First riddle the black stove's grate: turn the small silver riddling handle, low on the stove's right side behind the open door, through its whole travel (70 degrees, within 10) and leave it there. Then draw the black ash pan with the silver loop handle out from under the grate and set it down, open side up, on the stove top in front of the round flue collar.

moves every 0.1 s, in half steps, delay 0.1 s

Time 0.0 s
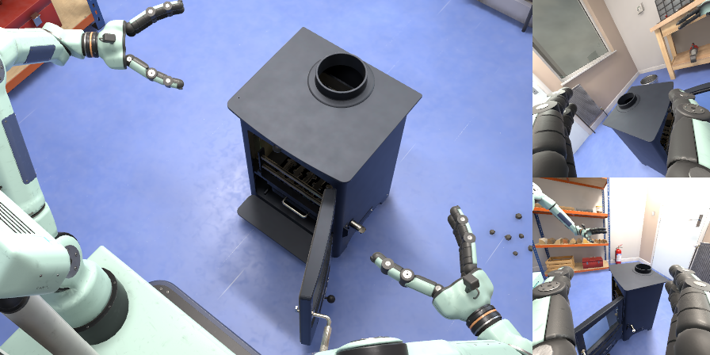C561 R562805382451507587587503549152t500408677i515590678m485590678e529745303 L434803509600509503498544410152t500592677i515409678m485409678e356738441

hold
R500506500 L500506500
R500520500e500518500 L500520500e500518500
R500536500e500536500 L500536500e500536500
R500544500e500546500 L500544500e500546500
R500538500e497542500 L500538500e500542497
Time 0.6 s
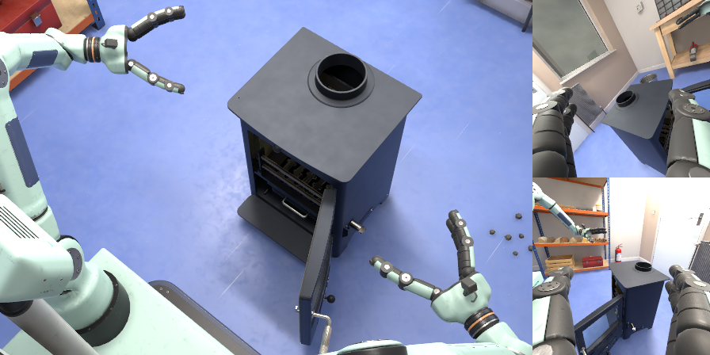C561 R562809382451507587587503549152t500408677i515590678m485590678e529749303 L434808509600510503498543410152t500592677i515409678m485409678e356742441

R500526500e497530500 L500526500e500530497
hold
hold
hold
hold
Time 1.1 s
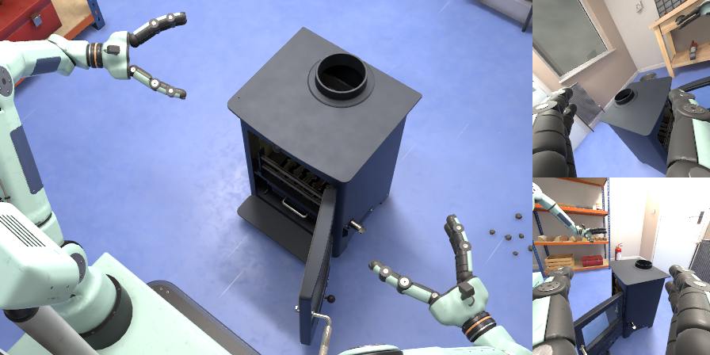C561 R562815382451507587587503549152t500408677i515590678m485590678e529755303 L434813509600509503498544410152t500592677i515409678m485409678e356748440

hold
R499508504500500497500t500501500i500499500m500499500
R497520509501500496500t500504500i500496500m500496500
R497536517501500493500t500508500i500492500m500492500
R497552523500502489500t500510500i500491500m500491500
R495568531501502484500t500510500i500490500m500490500
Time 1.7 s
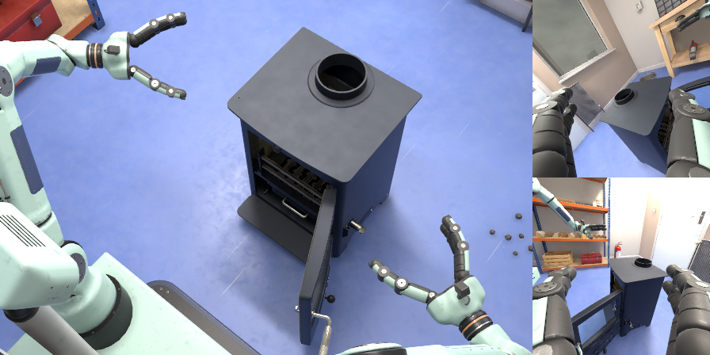C561 R561820385452508587587499549147t500415677i515584679m485584679e530756304 L434813509600509503498544410152t500592677i515409678m485409678e356748441

R492580537501502482500t500509500i500490500m500490500
R493590541501502479500t500507499i500490499m500490499
R493590541501502479500t500506499i500490499m500490499
R492590543501502479500t500506500i500490500m500490500
R492590543501502479500t500507500i500489500m500489500
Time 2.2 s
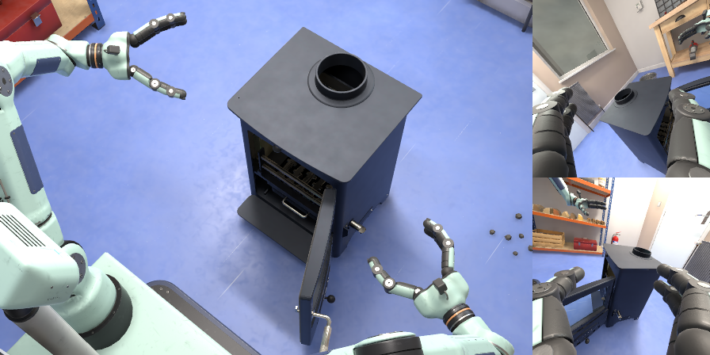C561 R560840394454514588586484548120t500427677i515569678m485569678e537764311 L434813509600509503498544410152t500592677i515409678m485409678e356748440

R492590543501504479500t500508500i500489500m500489500
R493592541500504477500t500508500i500488500m500488500
R492592543498502479500t500508500i500489500m500489500e523542539
R491592541500502480500t500508500i500488500m500488500e523546539
R492590540501504479500t500509500i500489500m500489500e522548535
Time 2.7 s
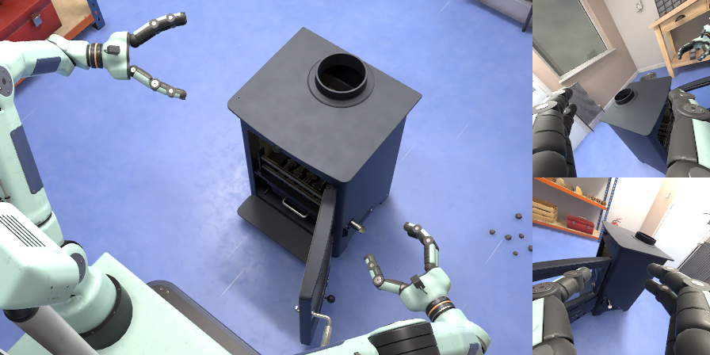C561 R558865405459521589582467546092t500438677i515552678m485552678e545775319 L434813509600509503498544410152t500592677i515409678m485409678e356748440

R493588541501504479500t500509500i500495500m500495500
R493586541501502479500t500509500i500496500m500496500
R493586538500502480500t500510500
R493586538500504480500t500502500i500497500m500497500
R493588541501504479500t500512498i500489498m500489498
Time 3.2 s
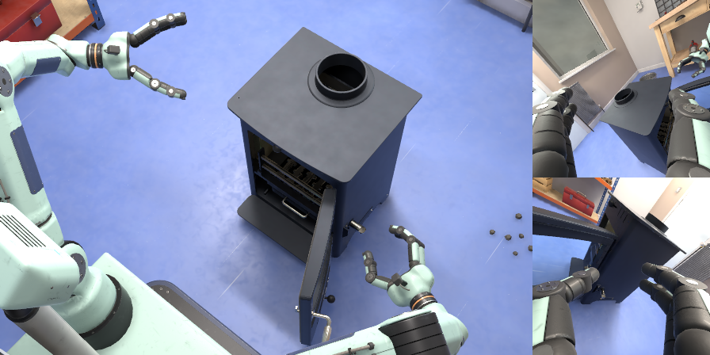C561 R556891417464527590575451544067t500453677i515542678m485542678e551791328 L434813509600509503498544410152t500592677i515409678m485409678e356748440

R491590541500504477500t500502500i500499500m500499500
R491592541500504477500t500504500i500499500m500499500e510566535
R492590543501502479500t500499501i500505501m500505501e507570535
R493592541501502479500e505572532
R493592541501504479500e502574530
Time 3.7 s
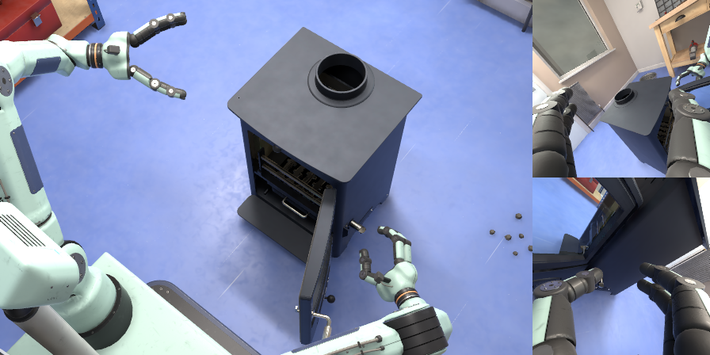C561 R554915428471531591564436542060t500457677i515540678m485540678e555809336 L434813509600509503498544410152t500592677i515409678m485409678e356748441

R492590543501504479500e499576527
R492590543501504479500e495580531
R492592540500504477500
R493590541500504477500
R493586541501502479500
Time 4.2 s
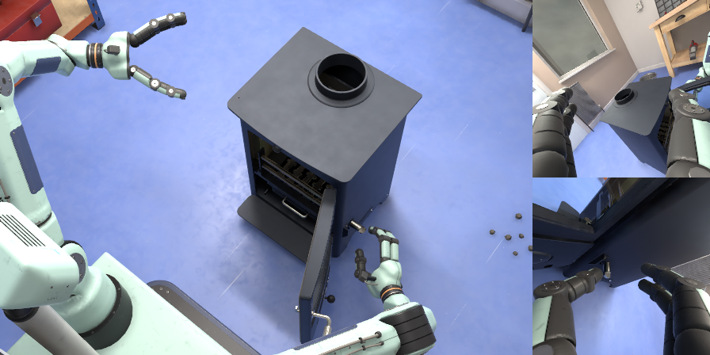C561 R552939439479535591552424540062t500457677i515541678m485541678e554830344 L434813509600509503498544410152t500592677i515409678m485409678e356748441

R493574535501502482500
R495560528501504484500
R497540520501504490500
R500524511500502494500
R501510504
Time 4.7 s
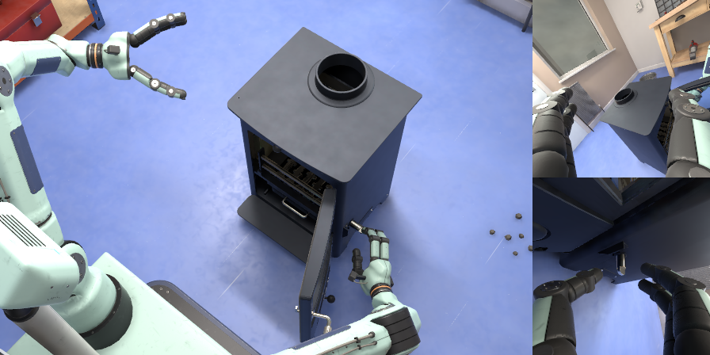C561 R551955447485535592542418538062t500457677i515541678m485541678e550848349 L434813509600509503498543410152t500592677i515409678m485409678e356748441

R499504501
hold
hold
hold
R500502506t500504500i500496500m500496500 L499506496500500503500t500496500i500504500m500504500
R500504511501500499500t500507500i500493500m500493500 L498512490499498507500t500493500i500507500m500507500
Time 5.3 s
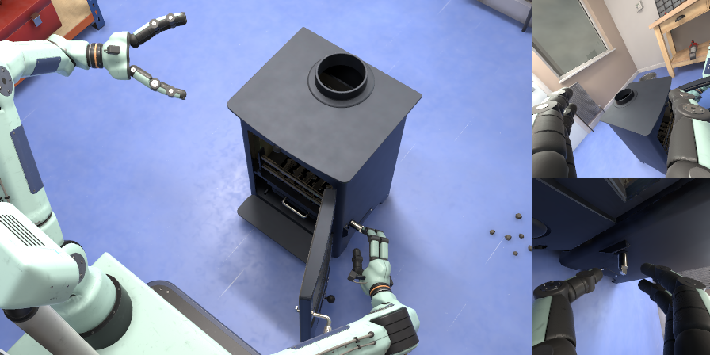C561 R551956447485536592541418539061t500457677i515541678m485541678e549850350 L434813509600510503498544410152t500592677i515409678m485409678e356748441

R497506520t500510500i500490500m500490500 L500522483496496513500t500490500i500510500m500510500
R497508525503502497500t500511500i500489500m500489500 L501530476496494518500t500490500i500510500m500510500
R496512533503502497500t500507500i500494500m500494500 L501542467495494526500t500491500i500510500m500510500
R498514534501502496500t500508498i500494499m500494499 L500552460495492531500t500493500i500510500m500510500
R496510535501502496500t500501500i500499500m500499500 L501560456495492537500t500494500i500510500m500510500
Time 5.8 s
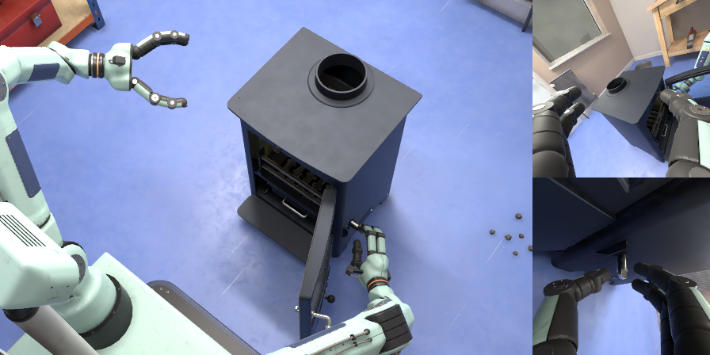C561 R550959454487534593540416537037t500470677i515529678m485529678e547854353 L434822503597525506496540408129t500577677i515425678m485425678e355744435

R495510531503502497500t500503500i500496500m500496500 L502564455493492538500t500494500i500511500m500511500
R497508523t500503501i500496501m500496501 L501564456493492538500t500494500i500511500m500511500
R497506514501502499500t500504500i500495500m500495500 L500564458495494537500t500493500i500511500m500511500
Rt500505500i500495500m500495500 L501568456496494538500t500492500i500511500m500511500
R500502503t500505500i500494500m500494500 L504574456496494541500t500492500i500511500m500511500
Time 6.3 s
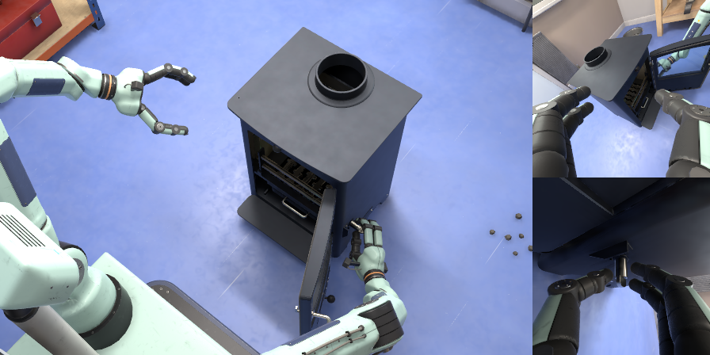C561 R549961460488533594539415535026t500475677i515524678m485524678e543859356 L434840491583555511490533406103t500567677i515441678m485441678e354739426

Rt500505500i500495500m500495500 L507578453498496542500t500491500i500511500m500511500
Rt500505500i500495500m500495500 L508582455499496541500t500491500i500512500m500512500
Rt500499500i500494500m500494500 L509588456500498540500t500491500i500512500m500512500
Rt500503499i500498499m500497499 L509592459500498540500t500491500i500512500m500512500
Rt500515493i500489495m500489495 L512594462503500537500t500491500i500512500m500512500
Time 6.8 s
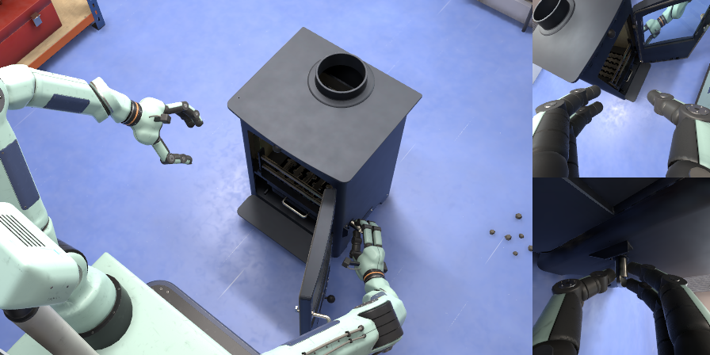C561 R549961460489533594539415535017t500478677i515517679m485518679e543859356 L435862480558581512483526405073t500554677i515459678m485459678e359738425

Rt500528487i500482491m500481491 L517592466506502534500t500490500i500512500m500512500
Rt500532483i500477489m500476489 L518596470509504531500t500490500i500512500m500512500
Rt500531484 L522598471510504527500t500489500i500511500m500511500
L524598476512506522500t500489500i500506500m500506500
L527592481516506518500t500488500i500505500m500505500e570558563
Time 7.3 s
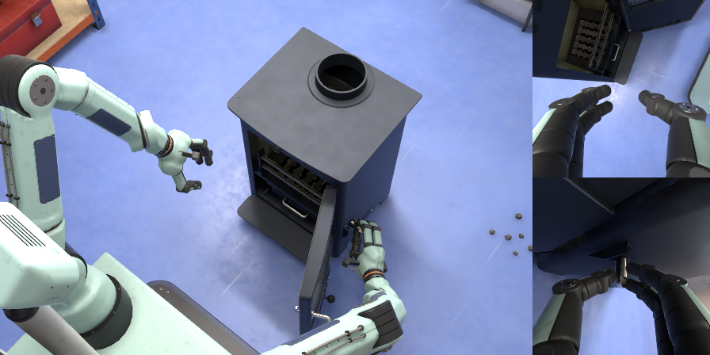C561 R549961460488533594539415535012t500482676i515516677m485516678e543859357 L440888472534592517473527407041t500539677i515476678m485476678e379743436

L530590487519508513500t500488500
L534588491520508508500
L537588494521510504500t500494500
L541586495523510500500t500497499i500502499m500502499
R501498499496500501500 L544586498525510497500t500497500i500500499m500500499
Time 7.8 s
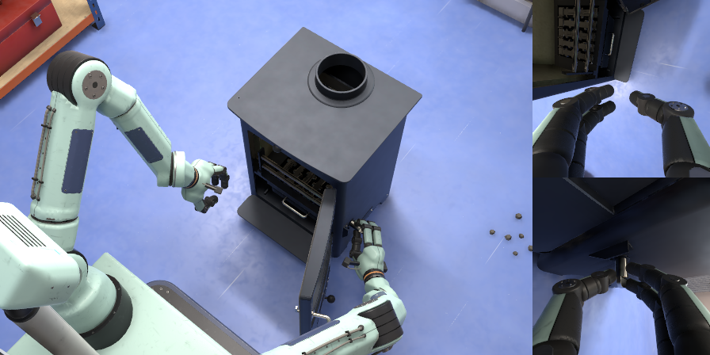C561 R549961460488533594539415535012t500482676i515516677m485516678e543859357 L448912469527591530463539415023t500525677i515479678m485479678e397762454

R501498499493500504500 L547584501525510494500t500498500
R501496499487500510500 L547582504527508493500i500499500m500499500
R501494499480502514500 L548580505527508490500
R501494499475502520500 L551578505528508488500e558632523
R501494499472500520500 L551578505530508487500
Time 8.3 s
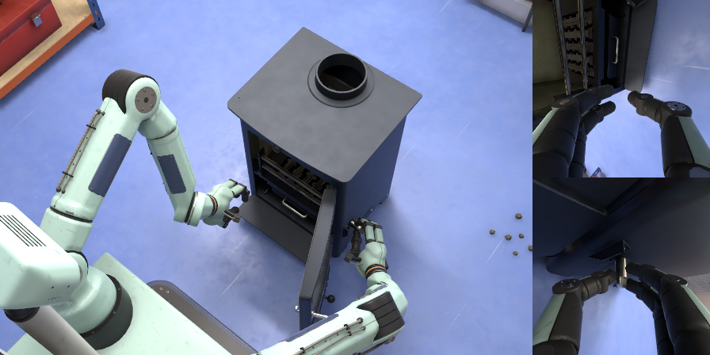C561 R549961461486542590546423544012t500481676i515516677m485516678e543854359 L461933470535581547460559429020t500522677i515479678m485479678e415792465

R501494499472500520500 L552578506531508486500
R503494500472502520500 L554576508530508484500
R503494500472502520500 L554576508528506483500
R503494500472502520500 L554576508528506483500
R503494500472502520500 L555578506530506484500
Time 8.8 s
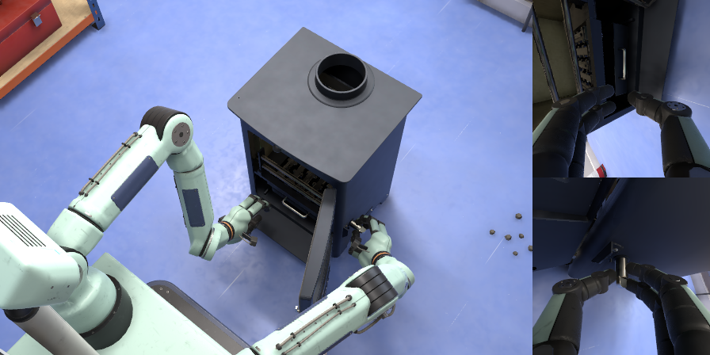C561 R549961461476559577558445560012t500481676i515516676m485516678e539844369 L476953472548561562465579449021t500522677i515479678m485479678e428826465

R504494501471502519500 L552570506527506484500
R504494501468502522500 L544558507522504486500
R504494501472502520500 L533542507515502490500
R504496501478500514500i500479491 L521528504511502494500
R503496500485500510500t500516493i500489496m500488495 L510514504507502496500
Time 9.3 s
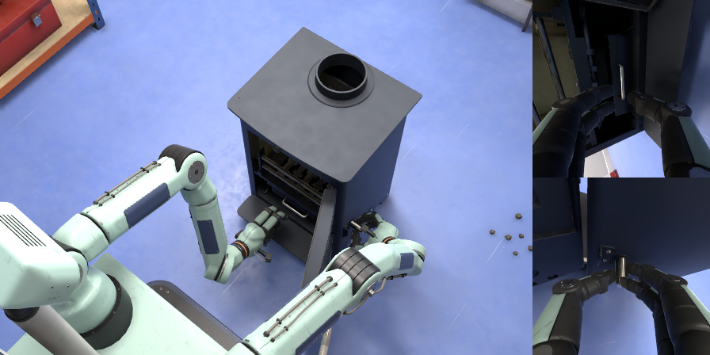C561 R550960461465570562566472569012t500481676i515516676m485516678e531844379 L488968473557542571474591467021t500522677i515479678m485479678e433856457

R503496500490502504500t500501500i500499500m500500501 L503508503
R501496499494502503500t500499500i500501500m500501500
hold
R500500500t500500499i500501500m500500499
Rt500500499i500501500m500500499
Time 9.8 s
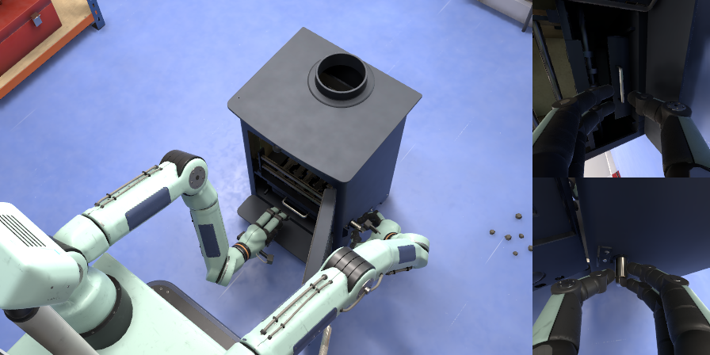C561 R550960461462573558568479571017t500478676i515518677m485518678e529846380 L489969473558540571475592469021t500522677i515479678m485479678e433859455

Rt500496499i500505500m500504499
Rt500495500i500507501m500507500
Rm500507500
R500500500503500497500t500499501i500503501m500503500 L501500501
R499500499510500493500 L503502503
R499500499517498488500 L507504507501500499500
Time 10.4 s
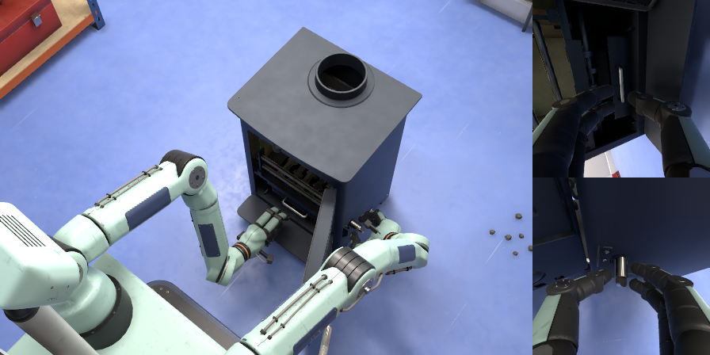C561 R550960461463573558568479571028t500474676i515524678m485525678e529846380 L489969473558540571475592469021t500522677i515479678m485479678e433859455

R497502497524498481500e522476480 L510506510503500497500
R499502496528500477500 L511508511503498497500
R496502496529500478500 L511510511503498497500
R499502496529498478500 L511510514504500499500
R499502496529498478500 L511510514504500499500
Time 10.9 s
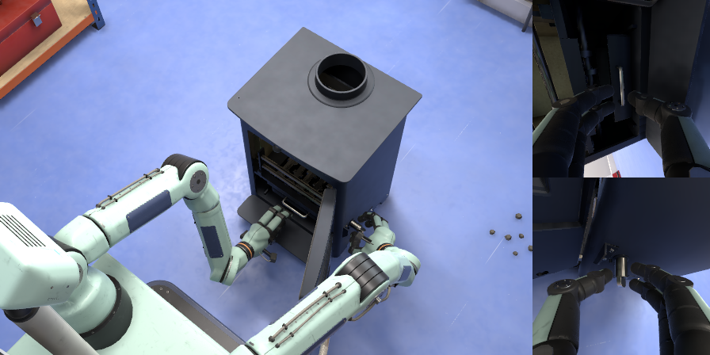C561 R550960461473564572562453564028t500474677i515524678m485525678e536842374 L491971476558537572477593471021t500522677i515479678m485479678e433862453

R499502496528498480500 L513510513503500497500
R497502497528498480500 L514510514503500497500
R497502497529500478500e516542457 L511508514
R499504496531500477500 L510508510501500499500
R499504496527498478500t500504500i500497500m500497500 L509506508
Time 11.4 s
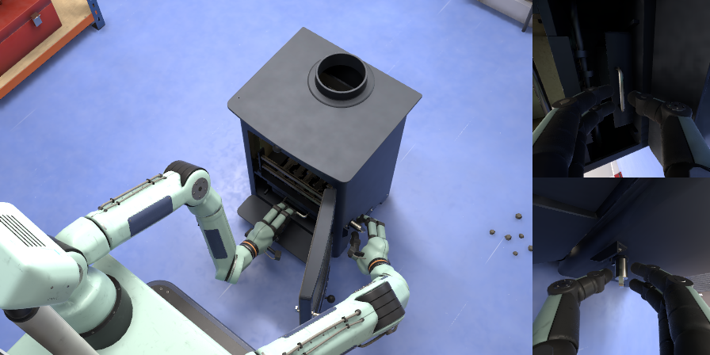C561 R549960460483548586549428549028t500474677i515524678m485525678e543849361 L494973480559534574479594474021t500522677i515479678m485479678e434866451

R500502497521498484500t500505500i500495500m500496500 L507506510
R500498500515500490500t500505500m500496500 L506502508
Rt500505500i500495500m500496500 L507504507
R500500500t500499500i500495500m500496500 L507502507
Ri500495500m500496500 L506504508
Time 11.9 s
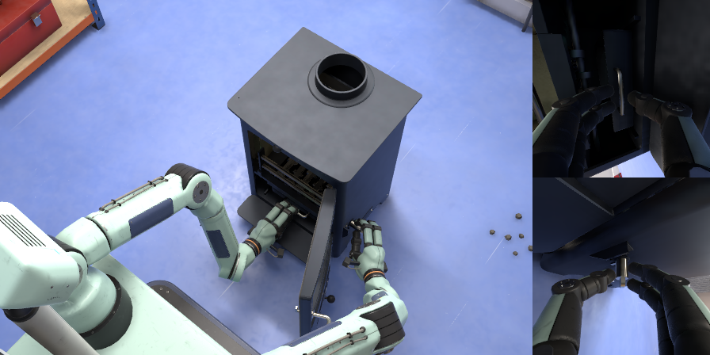C561 R549961460488535593539415537018t500479677i515519678m485520678e544858356 L496975482559533574479594474021t500522677i515479678m485479678e434867450

Ri500499500m500496500 L506504508
Ri500501500m500496501 L507504507
Rm500496501 L507502507
Rt500501500m500495500 L506502508
R500500500497500503500m500494500 L506502508t500495499i500503500m500503500
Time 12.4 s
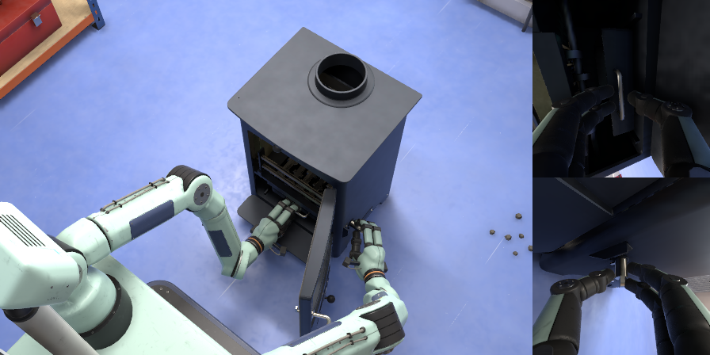C561 R549961460488534593539415536017t500477677i515518678m485515678e544858356 L498976484559533574479594474021t500522677i515479678m485479678e435868449

R500498500492500506500t500506498i500495499m500495498 L503502506t500494499i500504500m500504500
R500498500483500512500t500514495i500489496m500490495 Li500504500m500504500
R499498501476500519500t500515494i500488496m500488494 L501500501t500495500i500504500m500504500
R500496503472502523500t500517493i500488495m500486493 L501500501i500504500m500504500
R500496503471502522500t500519491i500486494m500483492 Lt500501500i500500501m500500501
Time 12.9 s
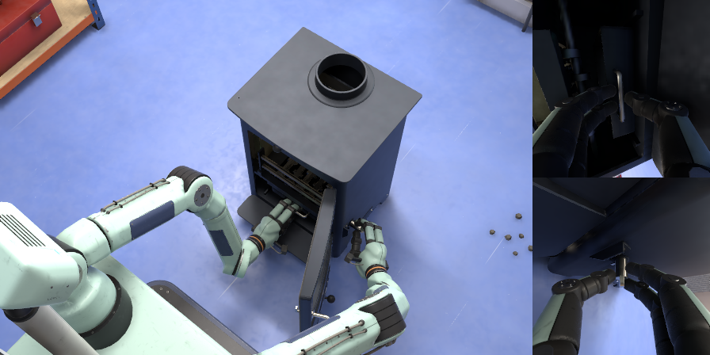C561 R549960460485543589546423545012t500480676i515515677m485513678e544852359 L499976486559533574479594474010t500516676i515483678m485483678e435868448

R501498501471500522500t500523490i500485494m500480491 Lt500494497i500504498m500504498
R501498501471500522500t500525487i500483493m500477489 Lt500487494i500509496m500509496
R501498501471502522500t500528486i500481492m500475488 Lt500480491i500515494m500515494
R501498501471502522500t500529485i500480491m500474487 Lt500478489i500516493m500516493
R501498501471502522500 Li500515494m500515494
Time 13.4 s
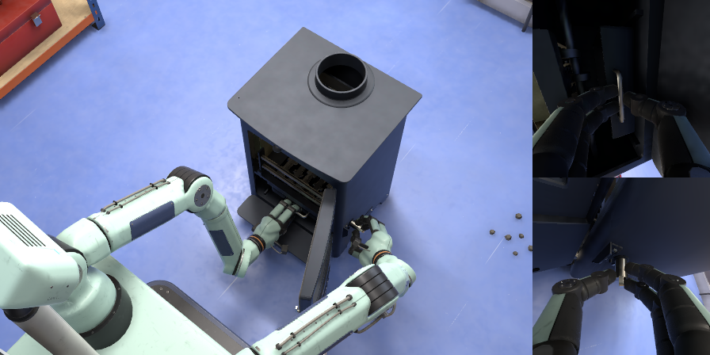C561 R549960460476560576559447561010t500481676i515514677m485513678e539842370 L499977486559534574479594474002t500513675i515488676m485488676e435868448

R503498503468500522500 Lt500481490i500514494m500514494
R503498503472500520500 Lt500482491i500513495m500513495
R501500501479502516500 Lt500483492i500512495m500512495
R500500500485502510500t500515493i500490496m500486494 Li500511496m500511496
R500500500490500504500t500501500i500499500m500499500 Lt500484493
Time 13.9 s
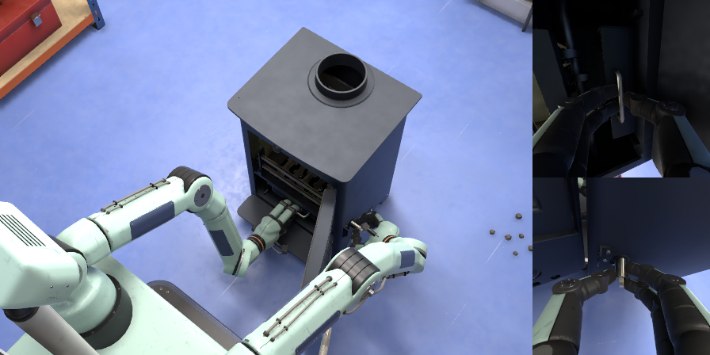C561 R550960461464571561566474570010t500481676i515514676m485513678e530844379 L499977486559534574479594474002t500512675i515488677m485488677e435868448

R500500500494500503500t500499500i500501500m500501500
Lt500485493i500510496m500510496
Rt500500499i500501500m500500499 Lt500486493i500509496m500509496
R499502499t500500499i500501500m500500499 Lt500487494i500508497m500508497
Rt500496499i500505500m500504499
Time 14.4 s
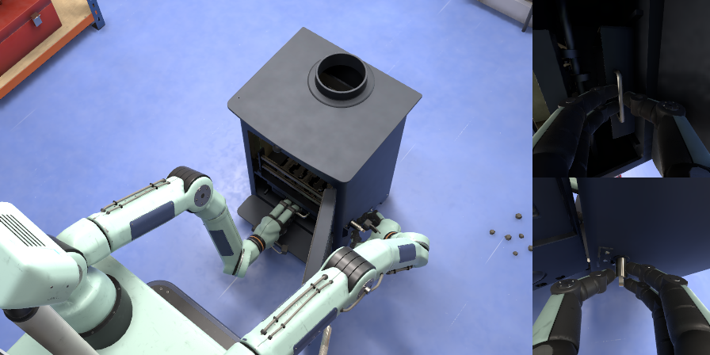C561 R550960461462573557567479571015t500479676i515516677m485516679e529846380 L499976486559533574479594474002t500513675i515488677m485488677e435868448

Rt500493500i500508501m500510499
Rt500494501i500509501m500511500 Lt500488495
Rt500498501m500506500 Li500507497m500507497
Rt500501501i500502501 L500496500
Rm500499500 Lt500489495
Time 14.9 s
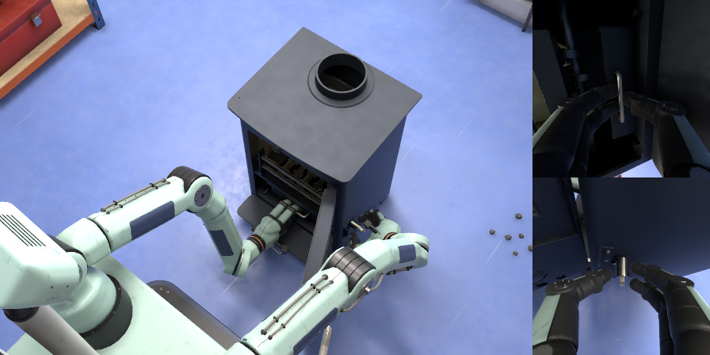C561 R550960460462573557567479571031t500472676i515525678m485526678e529846380 L499976486559533574479594474002t500513676i515488677m485488677e435868448

Rt500501500i500499500 L500498500
Li500506498m500506498
hold
Rt500498500i500502500m500501500
R501496499t500494500i500505500m500505500 L499496499
R504492496t500492500i500508500m500508500 L497494497
R507486490503500500500 L494492494
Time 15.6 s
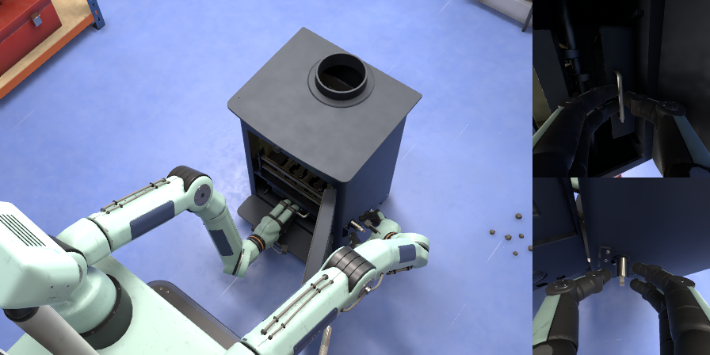C561 R550959460462573557567479571035t500471677i515528678m485527678e529845380 L499976485559533574479594474003t500513676i515488677m485488677e435868448

R511480483 L490490487t500490496
R515474476503502497500 L483490478
R515470470504500496500 L474490469i500506498m500506498
R519470460510500493500e525446477 L467494459
R524468453515500490500 L464496454
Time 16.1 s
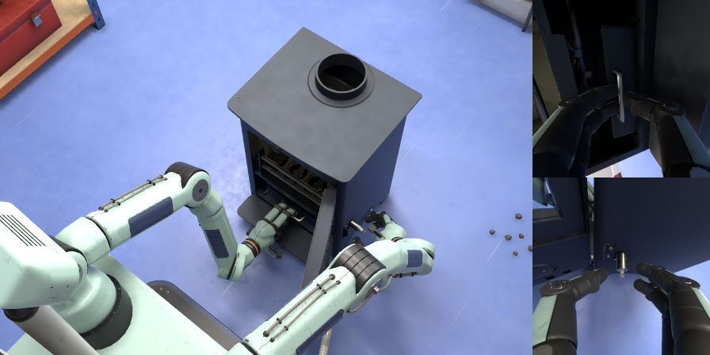C561 R553954456464572559567476570045t500466677i515533678m485533678e533837378 L495974481559534574479594474003t500513676i515488677m485488677e434867450

R525468446520500486500 L461500451t500491496i500505498m500505498
R526468439522500483500 L461500454
R525468435524498481500 L464504457t500492496i500504498m500504498
R526468436524498481500 L470508462
R522470443522500483500e537476427 L480508472
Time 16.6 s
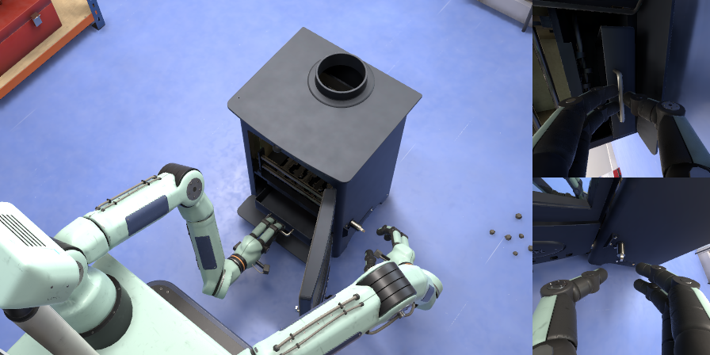C561 R560945440475563573562452563045t500466677i515533678m485533678e545823362 L485975468559534573479594474003t500513676i515488677m485488677e429870452

R519476452518500484500 L487508485t500493498i500503499m500503499
R514484466514498489500 Lt500498499i500501500m500501500
R510490479508498494500 L497504497t500501500i500499500m500499500
R504496490504500499500
L500500500i500499500m500499500
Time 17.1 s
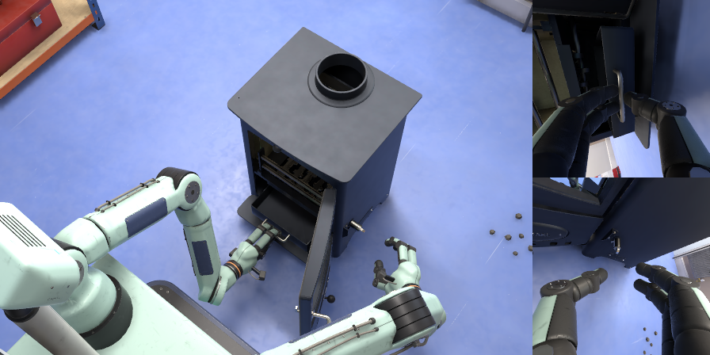C561 R564940430481556581555438556045t500466677i515533678m485533678e552820348 L483976465559533574479594474006t500515676i515487677m485487677e427874452

R500500500 Lt500501500i500499500m500499500
Lt500503500i500497500m500497500
Lt500506500i500495500m500495500
Li500495500m500495500
hold
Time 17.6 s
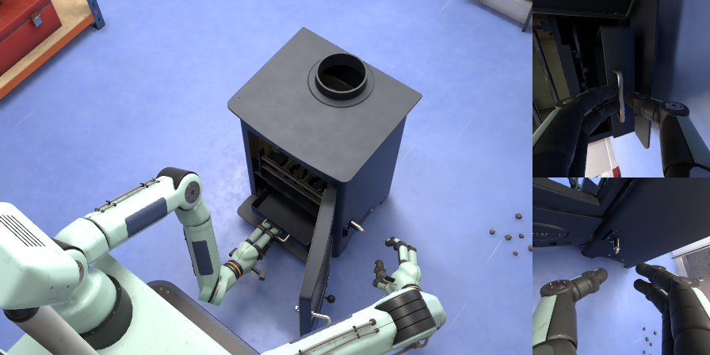C561 R564940430481556581556438556045t500466677i515533678m485533678e552820348 L483976465559533574479594474012t500518676i515484677m485484677e427874452

Lt500502501i500497501m500497501
L500498500500502500500t500505501i500494501m500494501
L501496501499502501500t500508500i500491500m500491500
L503496503496502504500t500509500i500490500m500490500
L504494504492500506500
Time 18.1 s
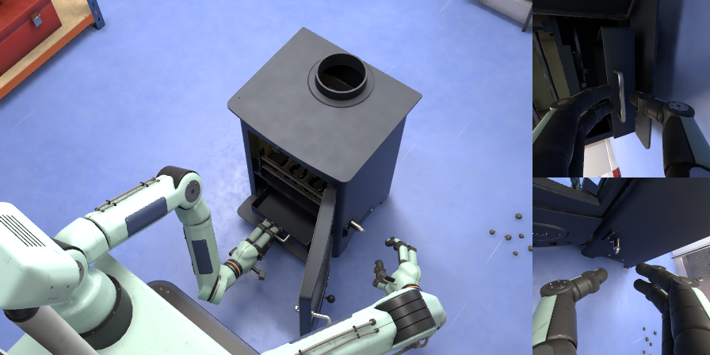C561 R564940430481556581556438556045t500466677i515533678m485533678e552820348 L483976465559534573479594474027t500525677i515476678m485476678e428873452

L504492507490500507500
L507492510489500509500
L510494513489500509500
L510496513487500510500
L510500513486500511500
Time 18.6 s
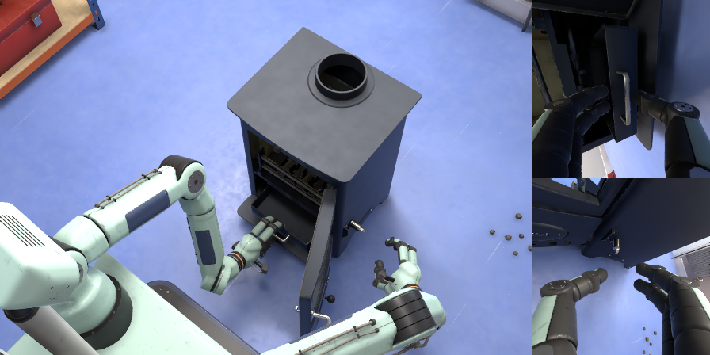C561 R564940430481556581556438556045t500466677i515533678m485533678e552820348 L485975468557545569472589465040t500532677i515469678m485469678e431864454

L510502513483500514500
L509508511479500519500
L507512510476500521500t500496500i500503500m500503500
L506514506475500520500t500494500i500505500m500505500
L503512503478500517500i500505500m500505500
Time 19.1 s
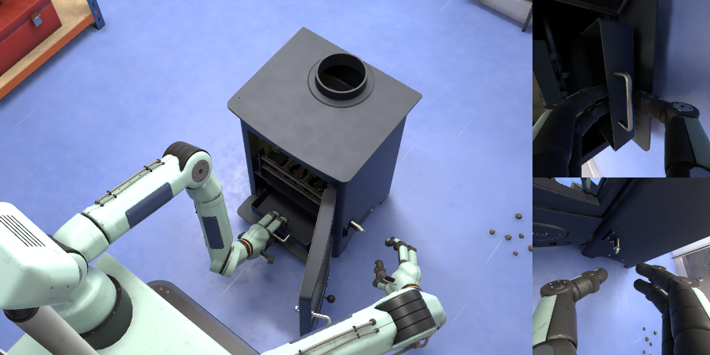C561 R564940430481556581556438556045t500466677i515533678m485533678e552820348 L487977470549564560459577451037t500530677i515471678m485471678e436851455

L501510501482500516500t500494500i500505500m500505500
L501506501487500510500t500494500i500505500m500505500
Lt500494500i500505500m500505500
Lt500494500i500505500m500505500
Lt500494500i500505500m500505500
